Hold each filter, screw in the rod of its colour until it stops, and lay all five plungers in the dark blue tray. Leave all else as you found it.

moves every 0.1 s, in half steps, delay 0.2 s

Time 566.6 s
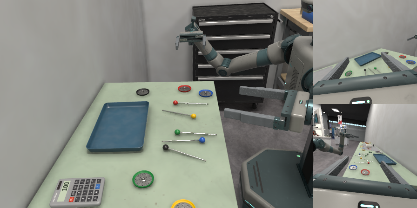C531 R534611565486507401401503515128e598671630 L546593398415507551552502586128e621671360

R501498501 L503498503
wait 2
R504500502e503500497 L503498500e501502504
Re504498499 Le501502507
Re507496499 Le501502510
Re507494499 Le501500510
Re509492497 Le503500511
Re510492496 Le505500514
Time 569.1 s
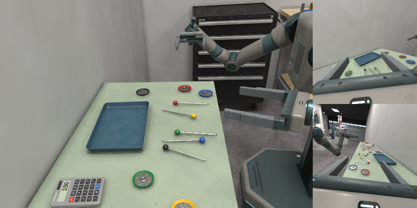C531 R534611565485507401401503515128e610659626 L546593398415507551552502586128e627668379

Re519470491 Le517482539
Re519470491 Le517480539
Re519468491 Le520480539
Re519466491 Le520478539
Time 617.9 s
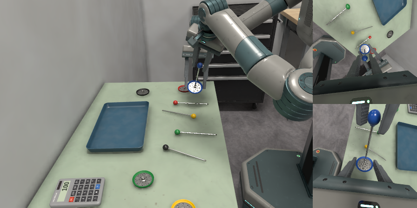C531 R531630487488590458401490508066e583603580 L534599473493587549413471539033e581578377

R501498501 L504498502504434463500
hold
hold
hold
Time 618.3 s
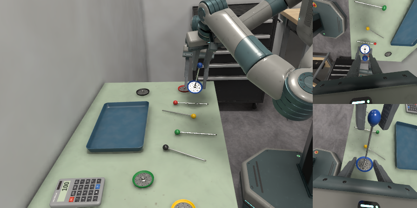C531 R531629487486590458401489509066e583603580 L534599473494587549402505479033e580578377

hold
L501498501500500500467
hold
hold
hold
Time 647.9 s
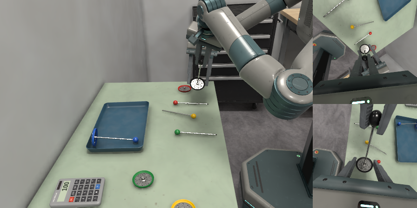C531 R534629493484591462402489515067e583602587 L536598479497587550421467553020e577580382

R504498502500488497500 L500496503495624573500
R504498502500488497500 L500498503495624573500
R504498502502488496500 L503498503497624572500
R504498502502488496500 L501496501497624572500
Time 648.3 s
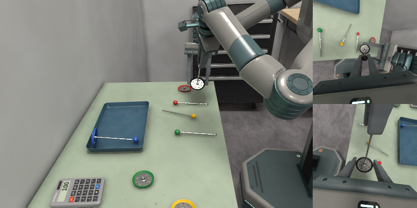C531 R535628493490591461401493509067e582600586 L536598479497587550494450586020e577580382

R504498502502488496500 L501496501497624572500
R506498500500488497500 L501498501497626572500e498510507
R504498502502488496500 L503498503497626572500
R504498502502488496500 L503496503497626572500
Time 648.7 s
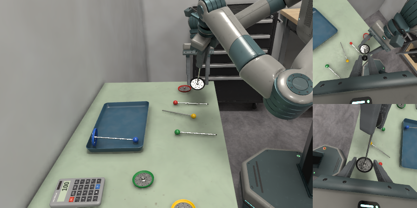C531 R535628493496592461400496502067e581599586 L536598479497587550570466563020e577580382

R504498502500488494500 L503496503497624572500
R504498502500490494500 L503496503497624572500
R504498502500490494500 L503498503497624572500
R504498502500490494500 L501496501497626572500
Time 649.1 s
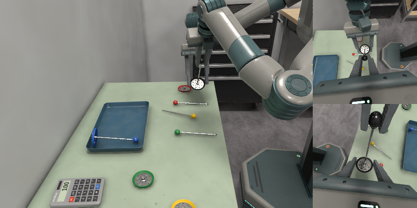C531 R535629493501592461400499495067e580597585 L536598479498587550600504497020e577581383

R504498502499490493500 L501498501498626574500
R503498503499490493500 L501496501498626574500
R503498503500490492500 L503498503498624574500
R503498503502492493500 L503496503497624572500
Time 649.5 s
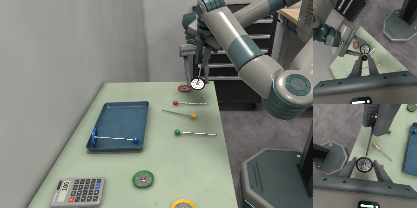C531 R535629493507592461401502489067e579595583 L536598479498587549563539433020e576581383

R504498502502492493500 L504496502497624572500
R503498500500494494500 L504496502497624572500
L504496502497624572500
R501498501499498496500 L504498502497626572500
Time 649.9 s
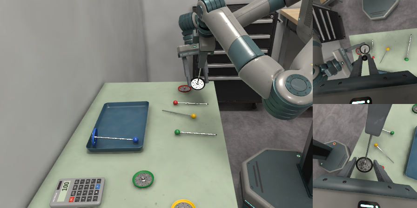C531 R536628493512592462402506483067e578594582 L536598479497587550485549414020e576581383

R503498503500500497500 L504498502497608561500
L503498503499568540500
L504496502498530518500
hold
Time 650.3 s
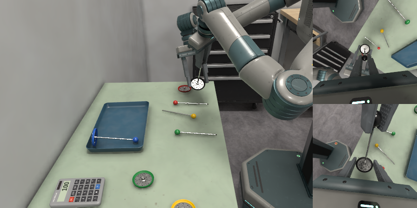C531 R536629493514591462402507481067e577593581 L536598479498587550419528448020e577581382

hold
hold
L501498501500500500513
hold
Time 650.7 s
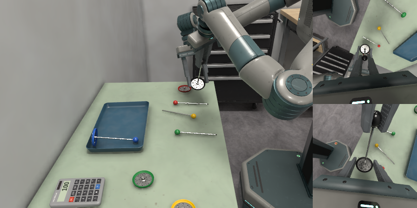C531 R536628493514591462402507481067e577593581 L536598479497587550414524454020e577581382

L501498501500496497500
L504498502501464480500
L504498502503424456500
R503498500499502501500 L504498502503392439500
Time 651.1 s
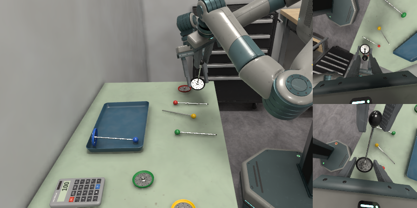C531 R536629493514592462402508481067e577593581 L536598479498587550415525453033e577581382

R501498501500504503500e504508496 L501498501505378429500
R501498501498506504500 L501498501503374428500
R501496501500508506500 L501498501505374427500
R501496501500508506500 L503498503503374428500
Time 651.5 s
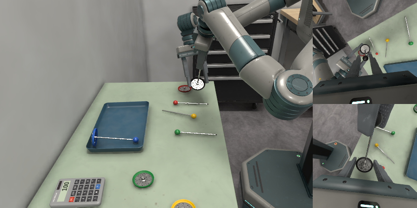C531 R535629493513592462402507483067e577593581 L536598479497587550468547417033e577581382

R501496501500510506500 L503498503505374427500e498510507
R501498501500510506500 L504496502503374428500
R501498501498510507500 L504498502505374427500
R501498501498510507500 L504498502503374428500
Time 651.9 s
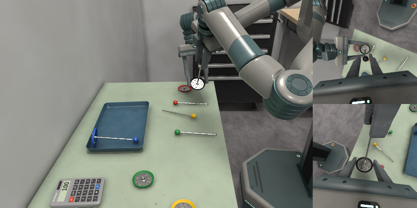C531 R535628493508592461401504488067e578595582 L536598479497587550551544426033e577581382

R503498500500510506500 L503498503505374427500
R501498501500510506500 L503498503503374428500
R501498501500510506500 L501498501503374428500
R501498501500510506500 L501498501503374428500
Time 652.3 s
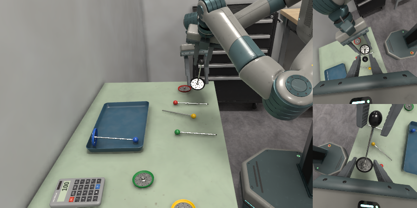C531 R535629493503592461400500494067e580597584 L536598479498587550598512485033e577582383

R501498501500510506500 L501496501503374428500
R501496501500510506500 L503496503505374429500
R501496501498510507500 L504498502505374429500
R501496501497510506500 L504498502503374428500
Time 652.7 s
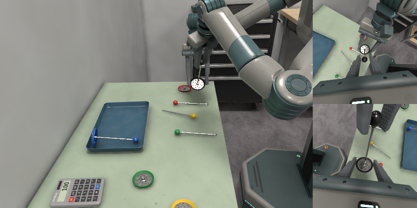C531 R535629493497592461400497500067e581598585 L536598479498587550579471554033e577581383

R501498501498510507500 L503498500505374427500
R501498501500510506500 L501498501505374427500
R501498501500510506500 L501498501503374428500
R501498501500510506500 L501498501503374428500
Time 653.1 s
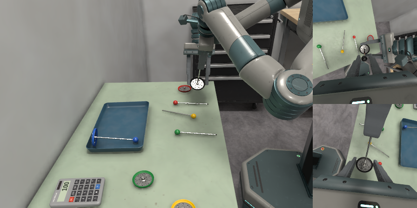C531 R535628493492592461400493506067e582599586 L536598479497586550507450586033e577581382

R503498503500510506500 L504498502503374428500
R501498504500508506500 L504498502503374428500
R501498501498506504500 L504498502503374428500
R501498501 L501496501503374428500
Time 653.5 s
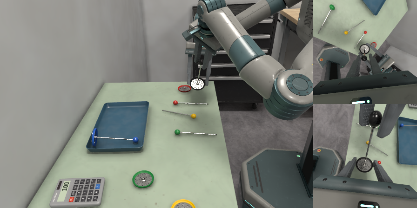C531 R535629493486591461401490512067e583601586 L536598479497586550429463560033e577581382

L501498501505378429500
L503498503503412448500
L504498502502450470500
hold
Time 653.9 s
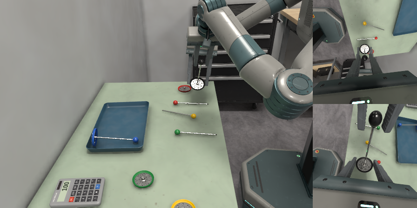C531 R534629493484591461402489514067e583601587 L536598479497587550400500494033e577580382

hold
hold
hold
L503498503499502501467
hold
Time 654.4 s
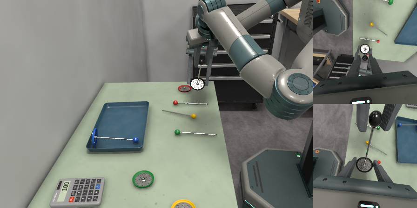C531 R534629493484591461402489513067e583601587 L536598479497587550402508481033e577580382

hold
L501498501500500500500
L503498500500518511500
R503496500501498499500 L503498500498556532500
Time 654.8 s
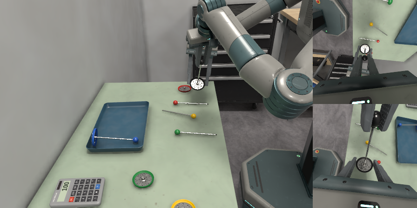C531 R534629493484591461402489513066e583602587 L536598479497587550402507481020e577580382

R504496502500496497500 L504498502497594555500
R504496502500494497500 L503498503495616568500
R503498503499492496500 L503498503497624572500
R503498503500492494500 L500498503495626573500
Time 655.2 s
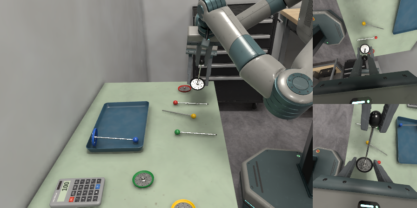C531 R535629493486591461401490512066e583601587 L536598479497587550402488515020e577580382

R504498502500490494500 L501498501495626573500e498510507
R504496502502490496500 L501498501497626572500
R504498502502490496500 L501498501497626572500
R503496500500490497500 L501498501498626574500
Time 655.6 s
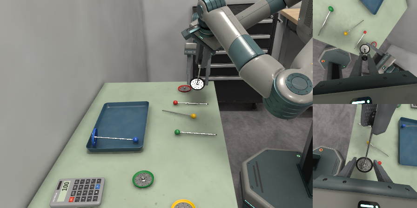C531 R535629493491591461401493508066e582600586 L536598479498587550449456574020e577580382

R504498502500490497500 L503498503498626574500
R504498502500490497500 L503496503498626574500
R506498500500490497500 L503496503497626572500
R504498499500490497500 L503496503497626572500
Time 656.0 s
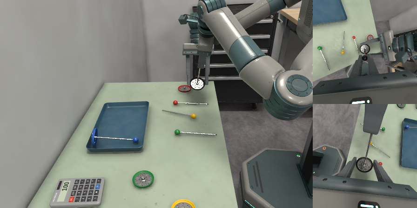C531 R535629493496592461400496502066e581599586 L536599479497587550531453583020e577581382

R503498500500490497500 L501496504497626572500
R503498500500490497500 L503496503497626572500
R504496502502490496500 L503498503497626572500
R504498502500490494500 L503498503497626572500
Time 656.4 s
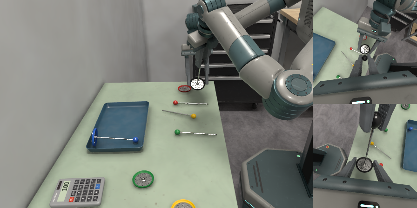C531 R535629493500592460400499497066e580597585 L536598479497587549592483536020e577581382

R504498502500490494500 L503498503497626572500
R504498502500490494500 L503498503497626572500
R503496503500492494500 L503498503498626574500
R503496503500492494500 L503498503498626574500
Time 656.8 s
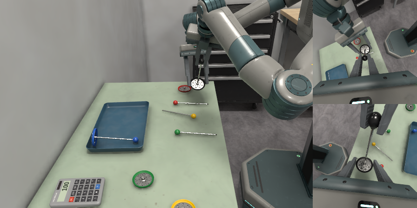C531 R535629493505592461400502491066e579596584 L536598479498587550591523464020e576581383

R503496503500492494500 L501498501498626574500
R503498500499492493500 L501498501497626575500
R503498500499492493500 L504498502495626573500
R503498500500494494500 L504498502495626573500
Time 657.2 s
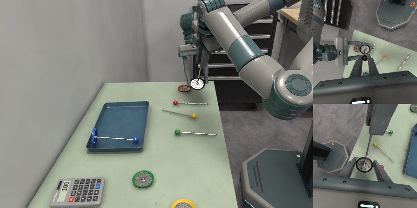C531 R535629493510592462401504485066e578594583 L536598479498587550528549417020e577581382

L504496502497626572500
R503496503500498497500 L504498502497626572500
L503498503497608561500
L503498503498570541500
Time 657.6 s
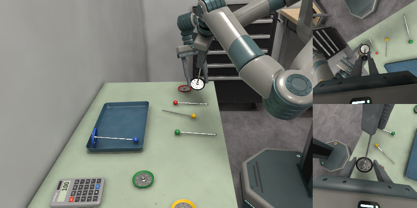C531 R535629493514592462402507481066e577593581 L536598479497587550446541426020e577581382

hold
hold
hold
hold
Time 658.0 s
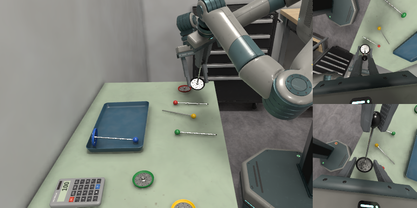C531 R535629493514591462402507481066e577593581 L536598479497587550415524454020e577581382

L504498502500500500513
hold
hold
hold
L501498501500480489500
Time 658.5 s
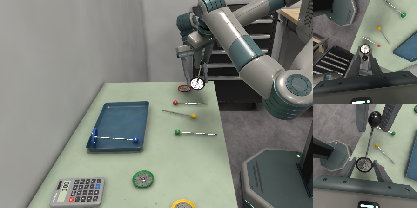C531 R535629493514591462402508481066e577593581 L536598479498587550414524454033e577581382

L501498501502442468500
R503498500500502500500 L501498501501406446500
R503498500500504503500 L503498503503384434500
R503498500500506503500 L503496503503376428500
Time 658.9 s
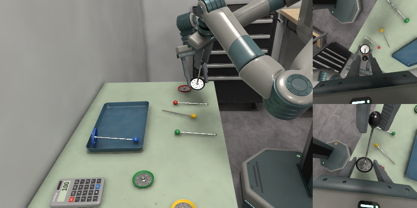C531 R535628493514591462402508481066e577593581 L536598479497587550427532440033e577581382

R503498503500508506500 L504498502503374428500e498510507
R503498503498508504500 L504498502503374428500
R501498501500510506500 L504498502503374428500
R501498501500510506500 L503498503503374428500
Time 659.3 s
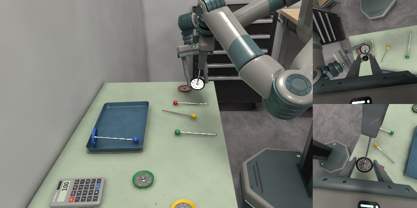C531 R535629493511592462401506485066e578594582 L536598479497587550500550413033e576581382

R500498500498510507500 L501498501505374427500
R501498501498510507500 L501498501506374428500
R500498503500510506500 L501498501505374429500
R501496501500510506500 L504498502503374428500
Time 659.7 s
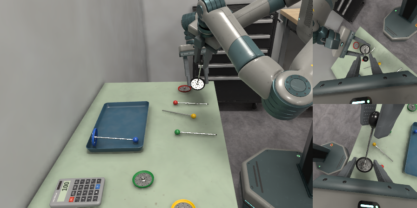C531 R535629493506592461401502490066e579595583 L536598479498587550575534444033e576582383

R501498501500510506500 L504498502503374428500
R501498501498510507500e508514500 L504496502505374427500
R501498501500510506500 L503496503503374428500
R501496501500510506500 L503496503503374428500
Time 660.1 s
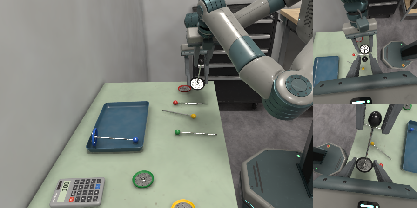C531 R535629493500592461400499496066e579596585 L536598479497587550599496512033e577581383

R501496501500510506500 L501498501503374428500
R501498501498510507500 L501498501505374429500
R503498500498510507500 L501498501505374429500
R501498501498510507500 L504498502503374428500
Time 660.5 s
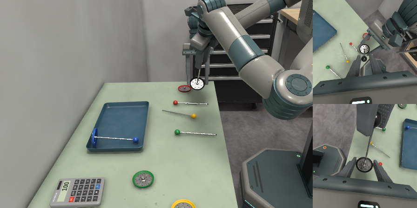C531 R535629493495592461400496502066e581598585 L536598479498587550556460573033e577581382

R503496503500510506500 L504498502503374428500
R501498504500510506500 L503498500503374428500
R501498501500510506500 L501498501503374428500
R501498501500510506500 L501498501505374427500
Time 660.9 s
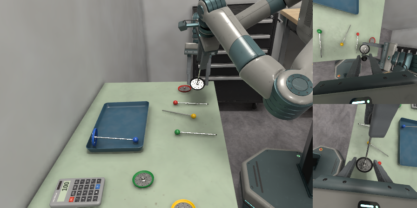C531 R534629493489591461401492508066e582600586 L536598479497587550475451583033e577581382

R501498501498508504500 L503498503505374427500
R501496501500506503500 L503498503503374428500
L504498502503374428500
L504498502503392439500
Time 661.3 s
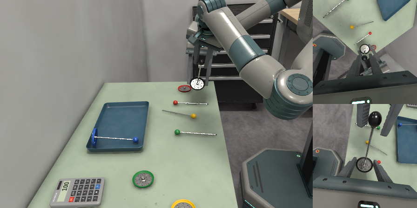C531 R534629493485591461402489514066e583601587 L536598479497586550411475538033e577581382

L503498500502432459500
hold
L501498501500492494500
L503498503
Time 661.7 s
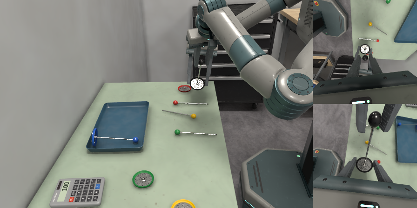C531 R534628493484591462402489514066e583601587 L536598479497587550402507483033e577580382

hold
hold
L503498503500500500467
hold
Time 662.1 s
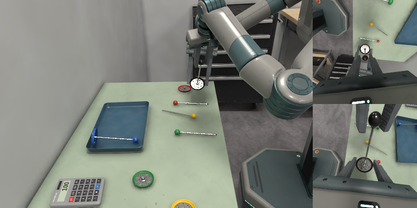C531 R534628493484591462402489514066e583601587 L536598479497587550402508481033e577580382

hold
R503498503499500501500
L503498500500504503500
L503498500498538521500
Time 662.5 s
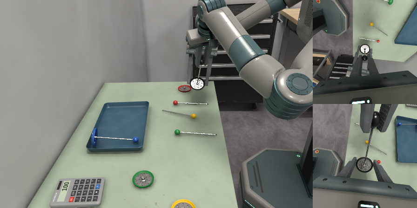C531 R534629493484591462402489514066e583601587 L536598479497587550402508481020e577580382

R503498500500496500500 L503496500496576545500
R503498500500494497500 L503496500496608562500
R504498502502492496500 L501496501495622571500
R504498502502490496500 L501496501497626572500
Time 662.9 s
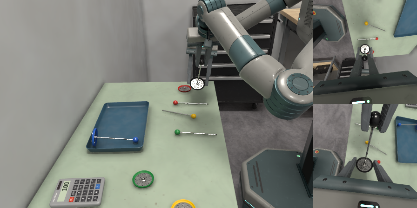C531 R534628493484591461402489514066e583601587 L536598479497587550400493507020e577580382

R504498502502490496500 L503496503495626573500
R504498502500490497500 L503496503497626572500
R504498502500490497500 L503496503497626572500
R504500502500490497500 L501498501497626572500
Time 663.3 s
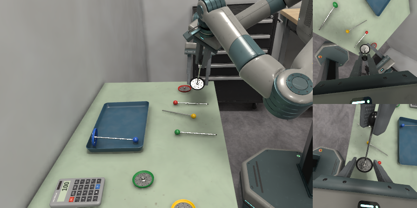C531 R534628493490591461401493509066e582600586 L536598479497587549440459569020e577580382

R504500502502488496500 L501498501498626574500e501510504
R504500502502488496500 L501498501498626574500
R504498502502488496500 L501496501498626574500
R504498502500490497500 L503494503497626572500
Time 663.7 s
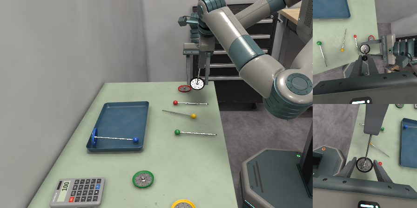C531 R535629493495592460400496504066e581599586 L536599479497587549521452585020e577580382

R504498502500490497500 L503494503497626572500
R504498502500490497500 L503496503497626572500
R504500502500490497500 L503496503497628572500
R503500500500490497500 L501496501497628572500
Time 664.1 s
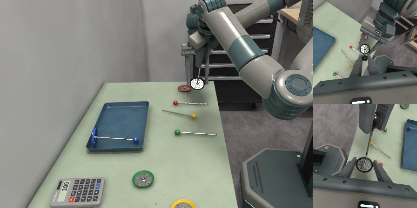C531 R535628493500592460400499498066e580597585 L536599479497587549587478544020e577581382

R503500500500490497500 L504496502497628572500
R504498502502490496500 L504496502497626572500
R504498502502490496500 L504496502497626572500
R503498503500492494500 L503496500497626572500
